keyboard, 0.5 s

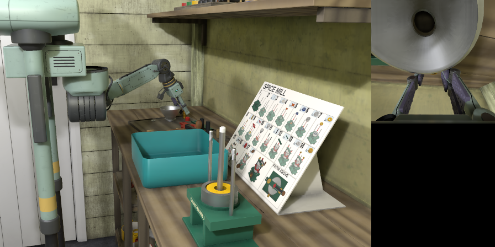R -2 397 1769, 44 87 22, -45 0 89, 37. Base. Camera 448, 0 25 97, 100 -1 0

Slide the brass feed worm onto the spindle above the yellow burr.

> x28
